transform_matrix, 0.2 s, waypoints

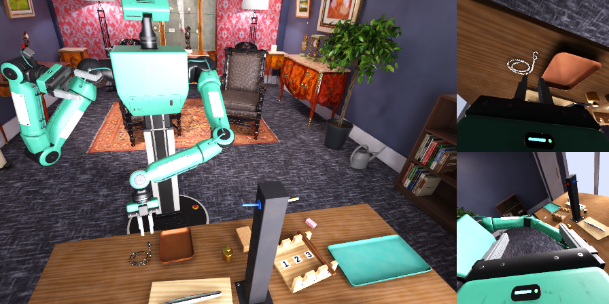R 374 -229 580, 30 93 -22, 89 -35 -29, 110. L 608 -90 86, 43 2 -90, -5 100 0, 23. Camera 1297 -10 835, -81 27 -51, 29 96 5
right matrix: 0.353 0.888 0.296 0.374 0.112 -0.354 0.929 -0.229 0.929 -0.294 -0.225 0.580; gripper: 0.110
left matrix: -0.901 -0.046 0.431 0.608 -0.040 0.999 0.023 -0.090 -0.432 0.003 -0.902 0.086; gripper: 0.023

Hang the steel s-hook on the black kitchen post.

right matrix: 0.352 0.888 0.296 0.374 0.113 -0.354 0.928 -0.229 0.929 -0.293 -0.225 0.580
left matrix: -0.901 -0.046 0.432 0.610 -0.041 0.999 0.022 -0.091 -0.433 0.002 -0.901 0.063
